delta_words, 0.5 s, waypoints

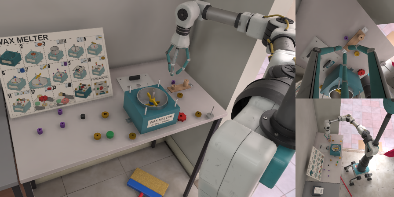R 209 666 1019, 0 100 -1, 63 -1 -78, 24, tips 0 -18 200, 16 9 199, -15 9 199. Base. Camera 753, 8 64 77, 99 -13 0

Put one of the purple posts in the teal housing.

R right 13 down 51 away 26 cw 3 close 1t500500499i500500500m500500500 B500500500
